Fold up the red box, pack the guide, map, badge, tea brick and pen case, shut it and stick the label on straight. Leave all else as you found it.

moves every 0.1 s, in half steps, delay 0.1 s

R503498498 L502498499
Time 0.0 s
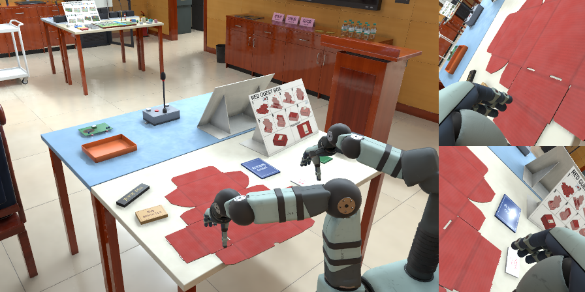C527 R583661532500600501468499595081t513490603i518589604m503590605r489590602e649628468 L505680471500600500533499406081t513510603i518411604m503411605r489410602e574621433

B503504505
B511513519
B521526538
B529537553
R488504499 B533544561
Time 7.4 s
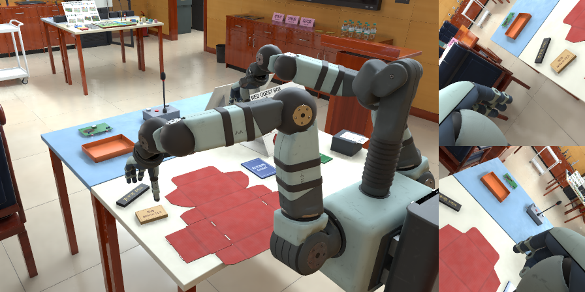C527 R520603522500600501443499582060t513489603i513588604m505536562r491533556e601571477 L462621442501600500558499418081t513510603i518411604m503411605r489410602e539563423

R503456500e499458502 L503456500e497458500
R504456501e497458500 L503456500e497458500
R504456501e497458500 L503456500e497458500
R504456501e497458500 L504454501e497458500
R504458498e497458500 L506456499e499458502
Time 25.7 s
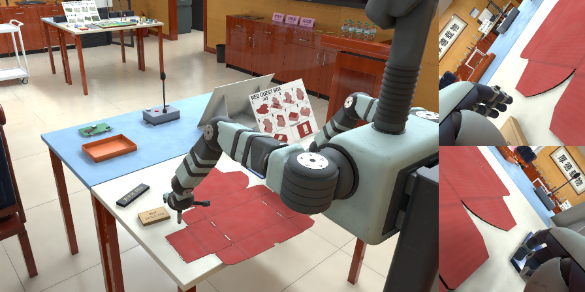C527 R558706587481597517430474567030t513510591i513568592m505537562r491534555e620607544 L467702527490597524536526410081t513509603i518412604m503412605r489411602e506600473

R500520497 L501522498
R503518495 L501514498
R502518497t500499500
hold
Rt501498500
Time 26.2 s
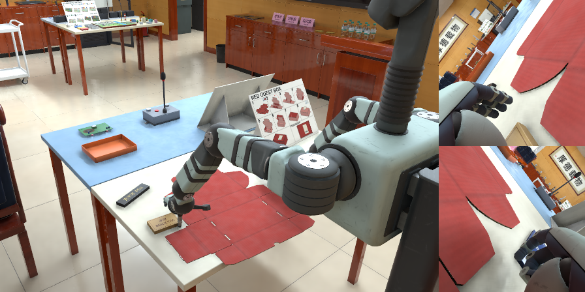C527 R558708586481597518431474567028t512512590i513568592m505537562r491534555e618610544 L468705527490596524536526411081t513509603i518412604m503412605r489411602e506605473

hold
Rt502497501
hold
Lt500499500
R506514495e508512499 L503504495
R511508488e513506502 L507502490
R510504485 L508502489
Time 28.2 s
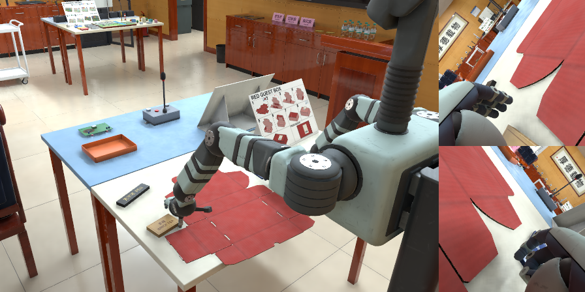C527 R558708584481597517430474566030t512510591i513568592m505537562r491534555e623608543 L469705524490597524537526411076t513501604i518412604m503412605r489411602e510602469

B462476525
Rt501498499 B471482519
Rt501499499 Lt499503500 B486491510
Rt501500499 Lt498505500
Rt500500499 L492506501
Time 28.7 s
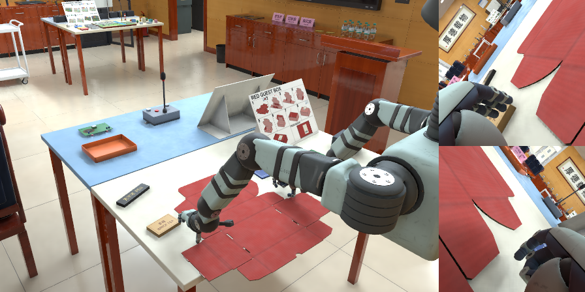C527 R568707571479597516425474560032t513508591i513568592m505537562r491534555e632609537 L483704504487596523544526414080t515504603i518412604m503412605r489411602e525604455

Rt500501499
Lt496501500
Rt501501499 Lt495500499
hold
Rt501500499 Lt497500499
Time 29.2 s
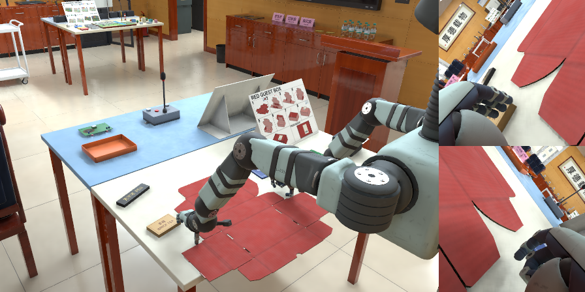C527 R566708572480597515425475561030t513510591i513568592m505537562r491534555e631609537 L482705504488597523544526414081t514508604i518412604m503412605r489411602e524603455

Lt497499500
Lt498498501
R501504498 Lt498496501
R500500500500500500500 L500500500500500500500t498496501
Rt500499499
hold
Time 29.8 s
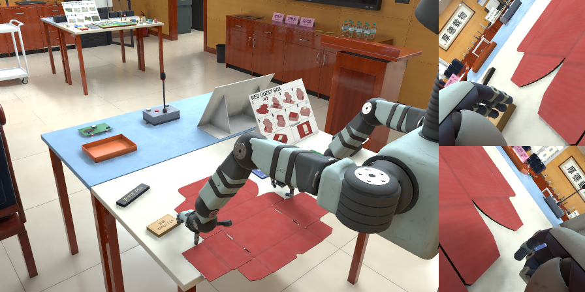C527 R566708572480597515424475561030t513510591i513568592m505537562r491534555e631609537 L482705504488597522545525414081t512507604i518412604m503412605r489411602e524603455

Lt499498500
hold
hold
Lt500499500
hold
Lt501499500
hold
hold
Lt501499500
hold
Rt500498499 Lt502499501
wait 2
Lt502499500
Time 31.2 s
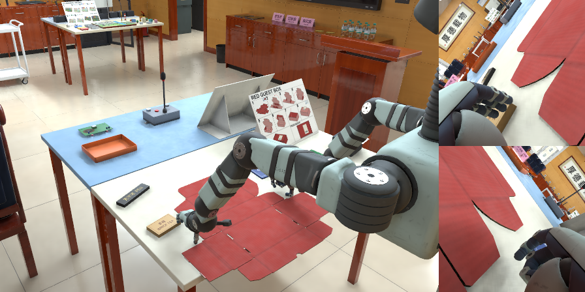C527 R566708572480597515424475561030t513510591i513568592m505537562r491534555e631608537 L482705504488597522544525414081t512505604i518412604m503412605r489411602e524603455

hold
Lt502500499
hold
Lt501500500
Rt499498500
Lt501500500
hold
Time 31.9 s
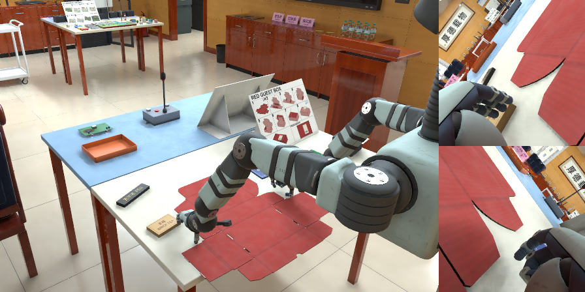C527 R566708572480597515424475561030t512510591i513568592m505537562r491534555e631608537 L482705504488597523544525414080t514505603i518412604m503412605r489411602e524603455

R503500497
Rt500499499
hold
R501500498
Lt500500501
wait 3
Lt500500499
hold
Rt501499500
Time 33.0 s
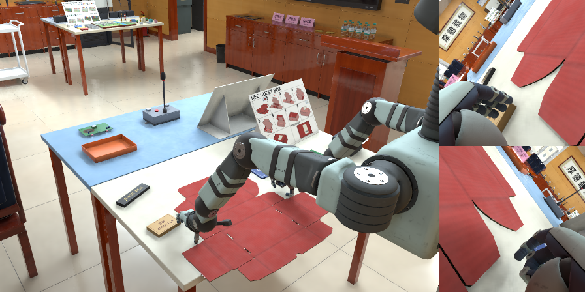C527 R566708572480597515424475561030t512510591i513568592m505537562r491534555e631608537 L482705504488597522544525414080t514504604i518412604m503412605r489411602e524603455

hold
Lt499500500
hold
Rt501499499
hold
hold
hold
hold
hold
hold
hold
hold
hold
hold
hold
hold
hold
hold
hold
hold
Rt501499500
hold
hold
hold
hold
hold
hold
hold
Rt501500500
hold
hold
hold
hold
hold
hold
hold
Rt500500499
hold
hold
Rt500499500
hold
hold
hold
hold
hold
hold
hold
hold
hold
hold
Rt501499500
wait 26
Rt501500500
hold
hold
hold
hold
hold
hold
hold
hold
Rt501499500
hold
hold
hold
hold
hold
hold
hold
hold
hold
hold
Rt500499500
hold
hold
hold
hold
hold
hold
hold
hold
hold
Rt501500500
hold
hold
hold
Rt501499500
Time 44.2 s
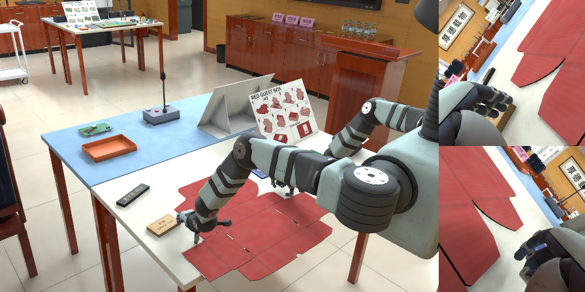C527 R566708572480597515424475560030t513510591i513568592m505537562r491534555e631608537 L482705504488597523545526414080t513505603i518412604m503412605r489411602e524603455

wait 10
R501496498 L500494497
R500474497 L503472497
R501448493 L504448498500502500500t500503501
R506438478502496504500 L514440502498508499500t500504500
R513446461503492505500t499500500 L527448502496516499500t500504500
R518466436503488508500 L542470507494524498500
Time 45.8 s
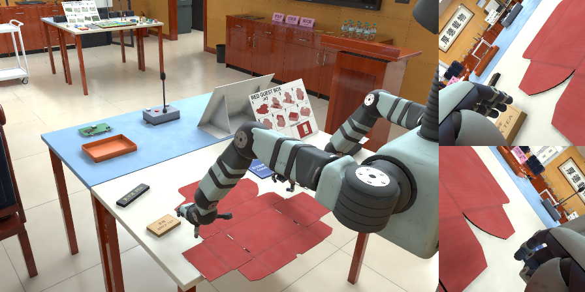C527 R567700570479597515424474560030t514509591i513568592m505537562r491534555e634601538 L483697505489597522543525413081t513507604i518412604m503412605r489411602e525595456

R524482417505484510500 L552488510493532496500
R527494404504480511500e519508503 L556502511491536498500
R528498400505480512500e515524505 L559502514491538498500
R529500399505480512500e509536502 L563504512490538496500
R528500400505480512500 L562502511491536495500
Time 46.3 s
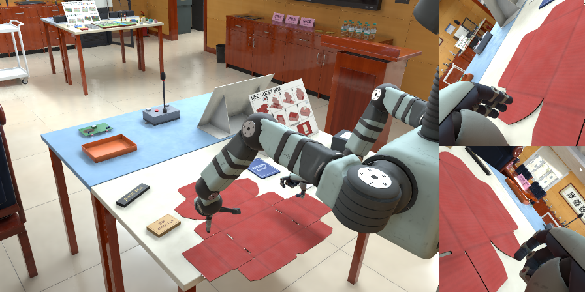C527 R572695549469594516419465547030t513510591i513568592m505537562r491534555e639598540 L496693507496598517517518403081t513509604i518412604m503412605r489411602e530592459

R528500397505478512500 L560504513491536495500
R529502396505478512500 L560506513491538495500
R529500399505480512500e525572493 L560504513490538496500
R528500400505480512500e553580490 L560502513491538498500
R528502400505480512500e566582485 L563504512491538498500
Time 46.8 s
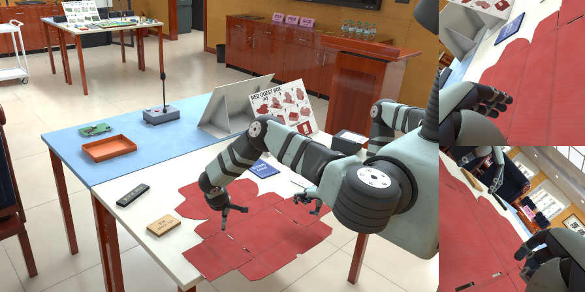C527 R579695523457589513416455530030t513510591i513568592m505537562r491534555e641612539 L512695511504600508485509402081t513509604i518412604m503412605r489411602e534594462

R526504403505480512500e561578479 L562504511490536496500
R512514407504484511500e547580470 L559504511490536496500
R495526414503488508500e526578464 L556508511491534495500
R478540431503492505500e508574460 L546518508493528496500
R469550447e490564460 L534530506495522496500e492538493
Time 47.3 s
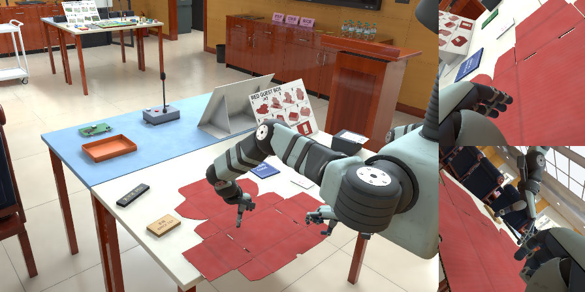C527 R582698499447584509417446516030t513510591i513568592m505537562r491534555e655633532 L528696514508600498454501411081t513509604i518412604m503412605r489411602e538599465

R471554467e479548466 L520540501498512499500e485544487
R479550482 L508544499500504500500
R488530492 L501540498
L501534498
R501500498 L500520497
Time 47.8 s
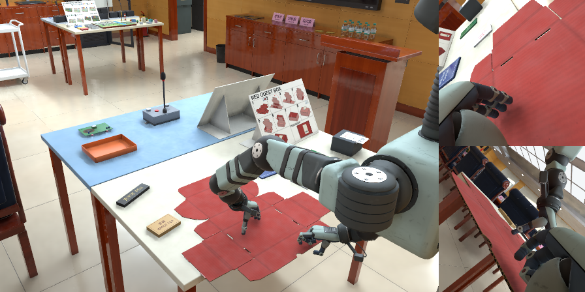C527 R576710491446584509418445514030t513510591i513568592m505537562r491534555e651645524 L533706515508599494445500417081t513509604i518412604m503412605r489411602e536609463

hold
hold
L501514496494500500500m498500502
hold
hold
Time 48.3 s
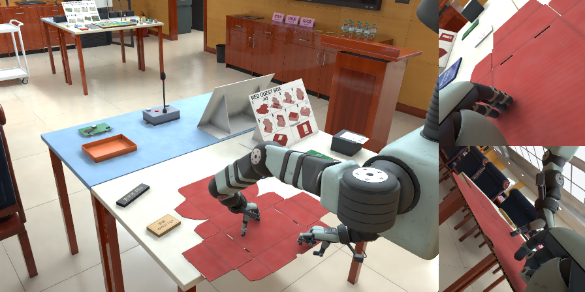C527 R576710491446584509418445514030t513510591i513568592m505537562r491534555e651645524 L533707515509600497444502417081t513510603i518412604m505412604r489411602e535612462

hold
Lm497498502
Lt500499500
R500500503
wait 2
R500500500
Lt499499500m497498501
Lm497497501
Lt499498500
Lt500498500m496497501
Lt500497500
R495498506 Lt500497500
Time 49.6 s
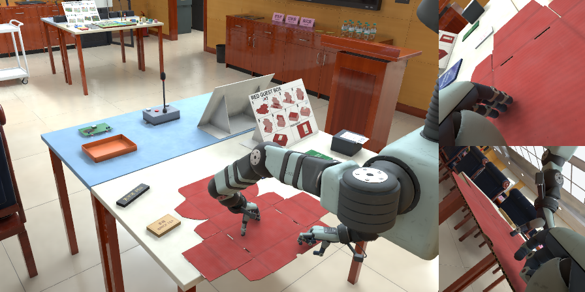C527 R576710491446584509418445514030t513510591i513568592m505537562r491534555e651645524 L533707515510599497444503417081t512509603i518412604m504412605r489411602e535612461

R486496517 Lt501496501
R482490524 Lt501496501
R482482524
R484466518500500497500
R488450514498500496500t500501500 Lm497497501
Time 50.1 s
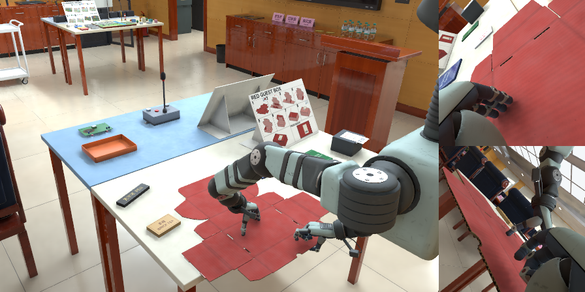C527 R573709494446584509418445514030t513510591i513568592m505537562r491534555e650642527 L533707515510599497444503417081t512507603i518412604m503412605r489411602e535612461

R483440517498500496500 Lm498500501
R478438523498500496500 Lm499501501
R470444529500500494500t499503499 Lm500501501
R462452538t498503499
R456462544498500496500e493444523 Lt501497501m501502501
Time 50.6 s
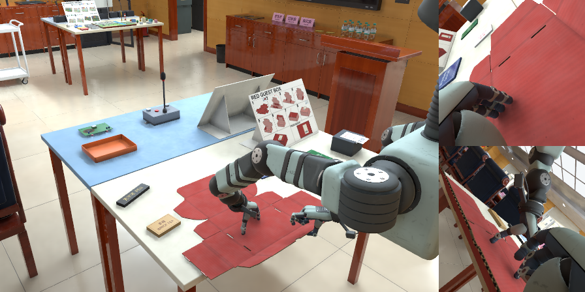C527 R570696500450586508415449515032t514508592i513568592m505537562r491534555e650629534 L533706516508600496444501417081t513507603i518412604m501409605r489411602e536611462

R457474547500500494500t497504499 Lm501503501
R454486550500500494500 Lm502504501
R454498550500500494500
R455512549t497503498 Lm502505501
R459524547500500494500
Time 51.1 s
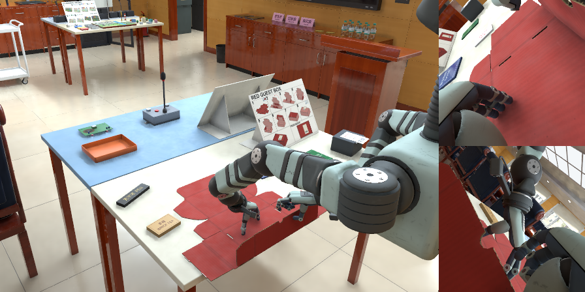C527 R561691510454588508413453515030t514510591i513568592m505537562r491534555e646618538 L532707516509600496445502417081t513507603i518412604m502409605r489411602e535611462

R470522535 Lm502506502
R484510518
Rt498499500 Lm503507502
hold
Lt499498500m503508502
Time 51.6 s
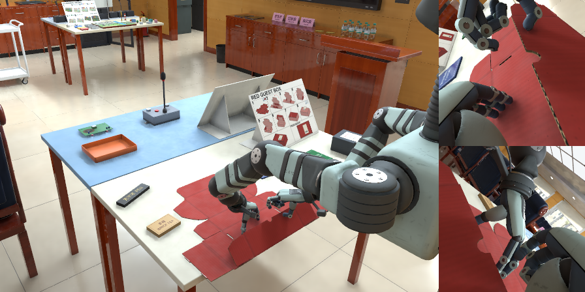C527 R554694518457590507412456515027t512512590i513568592m505537562r491534555e642616538 L532707516509600496445502417081t514507604i518412604m502409605r489411602e536611462

Rt499499500 Lm503509502
Rt499498500
Lm502510502
Lt498498500
Lm502511502
Rt499498500
Lm502512502
Lt497497500
Lm503513503
hold
Rt500498500
Lm502513502
Lm502513502
hold
Lm502514502
Lt499498501
hold
hold
Lm502514502
Lt500498500
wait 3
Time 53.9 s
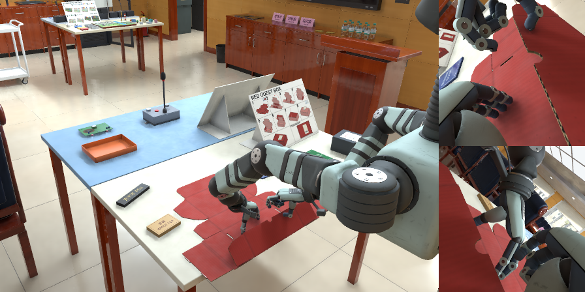C527 R554694519456590508412456515030t513510591i513568592m505537562r491534555e642616538 L532707516509600497445503417081t512507603i518412604m503411605r489411602e536611462

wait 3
Rt500498499
Lt501498500
Rt499499499 Lm502515501
hold
Lt501498501
hold
hold
Rt499498499 Lm501512502
Lm500512502
Lt502498500m500511502
hold
Lm500511502
hold
Lm500510502
hold
hold
Lt503499500
Lm500509502
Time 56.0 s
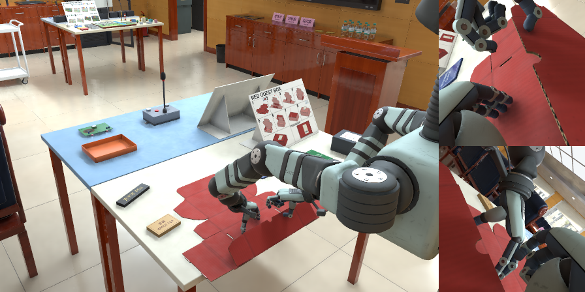C527 R554694518456590508412456515030t513510591i513568592m505537562r491534555e642616538 L533707516509600497444503417081t513506603i518412604m504413605r489411602e535612462

hold
Lt502499501
hold
hold
Rt500498500 Lm500508502
hold
hold
Lm500507502
Lt501500500
Rt500500499
hold
Lm500506502
hold
Rt499500499
hold
Lm501505501
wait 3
Lm500504502
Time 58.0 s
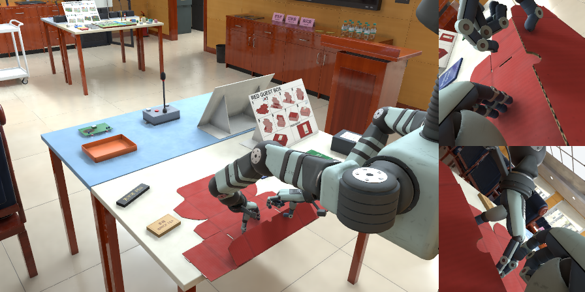C527 R554694518457590508412456515030t513510591i513568592m505537562r491534555e642616538 L533707516509600497444502417080t513505604i518412604m503413605r489411602e535612462

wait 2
R530482481500500503500
R561466460e554498507
R580468453500500503500t499499500 Lm500504501
R583476458
R574466482500498497500t500499500 Lm500503501
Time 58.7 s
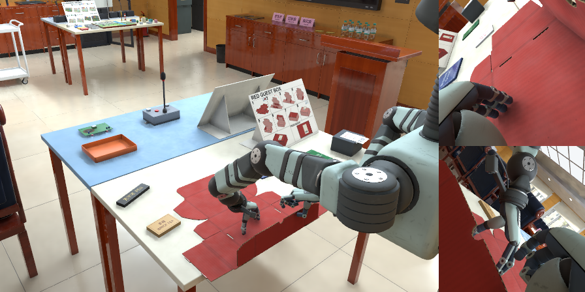C527 R566689511455589508412454515030t512510591i513568592m505537562r491534555e651616539 L533707516509600497444502417080t514505604i518412604m503413605r489411602e535611462

R555452510498498493500t501500500
R532452546
R515466571498498496500
R501484591500496500500
R496496600500494503500 L502514489t501500500
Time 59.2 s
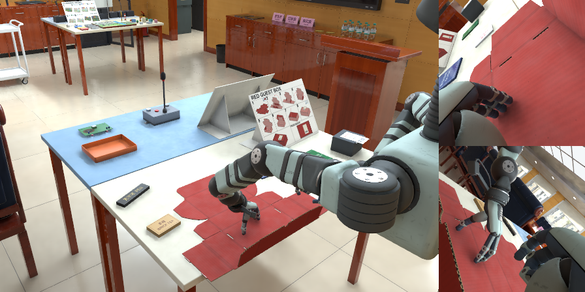C527 R577679520458591507411458514030t513510591i513568592m505537562r491534555e666604540 L533707516509600497444502417080t513505604i518412604m503412605r489411602e535612462

R494502605502494504500 L502500489
R492502604502494504500 L509486487497500500500
R492504601500494506500 L531476479507500498500t499503500m501504501e515454516
R489504599500496506500 L557472470518500497500t499504500m501500500e514440515
R480514591500498506500 L577478460525498498500t499504500m500497499e505444507
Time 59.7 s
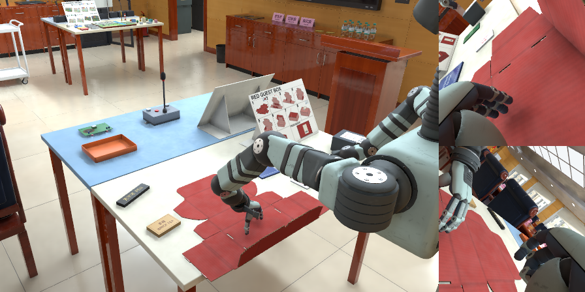C527 R576680548454589504412454509030t513510591i513568592m505537562r491534555e667599540 L537704513510600500445505417080t514506604i518412604m504415606r489411602e537606464

R465526583502498507500 L578484459528500498500e490464496
R452538580502500507500 L559494469521500497500e481488491
R446546575502500507500 L534504482513500498500e485504493
R448548563503500505500 L513510491
R458552548503500505500 L507514495
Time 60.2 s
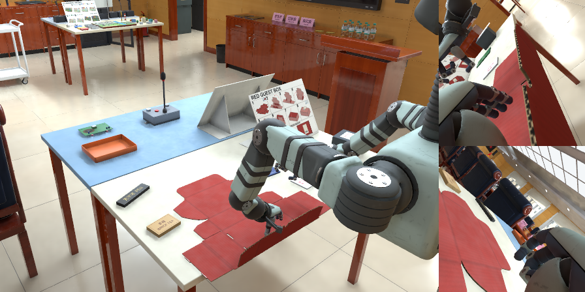C527 R565689570449586504414449508030t513510591i513568592m505537562r491534555e654612540 L551702507511598517445520419081t513509604i518412604m504412605r489411602e536597464

R472552523502502504500 L503514497
R485558503 L501516496
R490550494 L500516497
R492542491 L498516496
R489524488 L498516496t499499500
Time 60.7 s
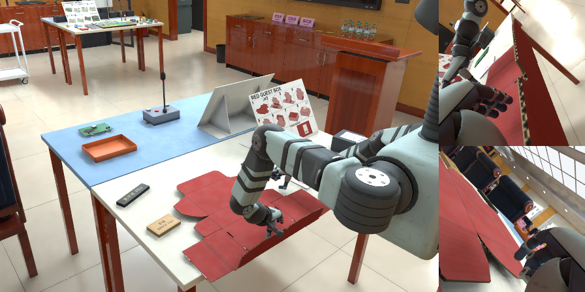C527 R559703574447585504416447508030t513510591i513568592m505537562r491534555e640634531 L552706507511598517445520419081t513510603i518412604m504412605r489411602e536601463

R486510485 L498510496
R483500483
R483500480
R481500479
R483500480
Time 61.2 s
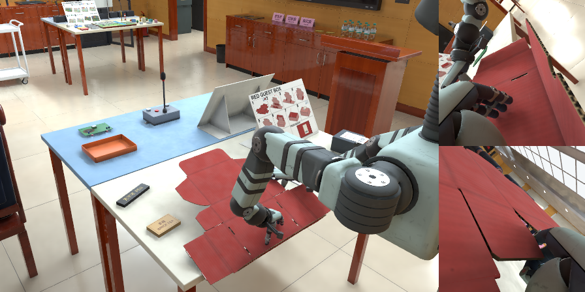C527 R555705572447585505416447508030t512510591i513568592m505537562r491534555e637637528 L552707506511598517445520419081t512510603i518412604m504412605r489411602e536602463

R487500484 Lt501499500
hold
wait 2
Rt502500500 Lt501498500
hold
Lt501497500
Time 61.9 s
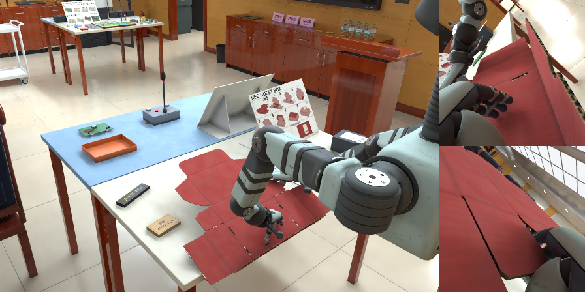C527 R553705570447585505415447508030t512510591i513568592m505537562r491534555e636636529 L552707506511598516445520419081t513509603i518412604m504412605r489411602e536602463

Lt501495501
Ri499501499
L500492500
L500476500
L486472504497500500500
R501500493 L465480510486500501500
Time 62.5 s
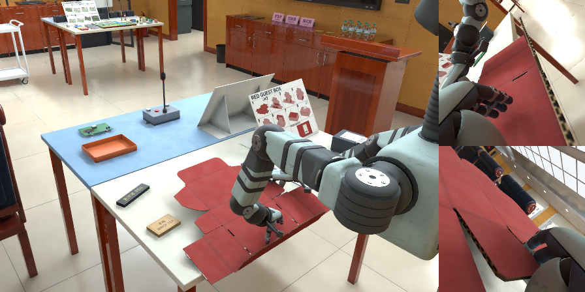C527 R553705570447585505415447508030t513510591i513569591m505537562r491534555e636636529 L552705506511598517445520419081t514506604i518412604m504412605r489411602e536600464

Ri500499501 L443494520477498502500t499501501
L427504524469498502500t499503500
L436514519473498503500t499503500
L461520509485498503500t499503499
R498488487 L485526503493498502500
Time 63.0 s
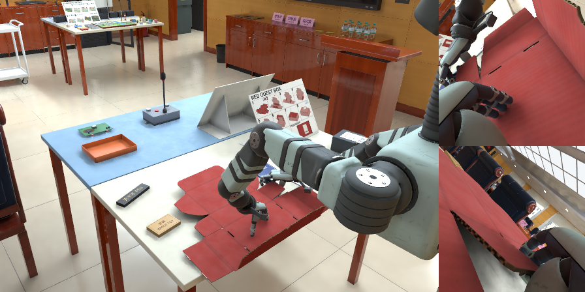C527 R553705570447585505415447508030t513510591i513568592m505537563r491534555e636636529 L538704511509600497446503416081t513507604i518412604m504411605r489411602e534600462

R494470479 L496528499
R490452475 L501520498m499501500
R483448474t499500500 L501518493
R471454472 Lm497500501
R462462470 Lm497500502
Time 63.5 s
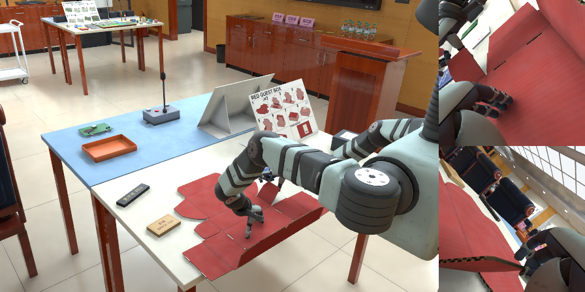C527 R551698566447585505416447508030t514510591i513568592m505537563r491534555e639625535 L536707512509600496446502416081t512509603i518412604m505412604r489411602e533605461

R456474465
R453482462 Lt501500500
R453496459e474502491 Lm497500502
R455508461e473514485 Lm496500502
R458522463
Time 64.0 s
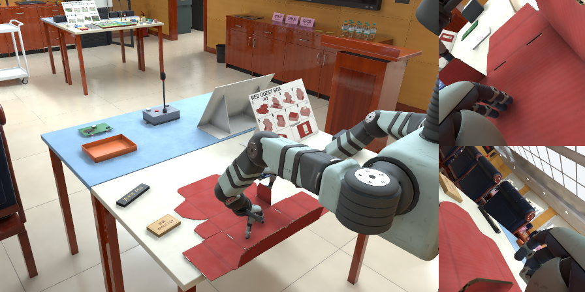C527 R540691557447585505416447508030t512510591i513568592m505537562r491534555e634619535 L536707512509600497446502416081t512509603i518412604m505412604r489411602e533605461

R461532466 Lm496500502
R465540470 Lt501499500
R473548476 Lm496499502
R483540486t501501500
R492520493 Lt501498500
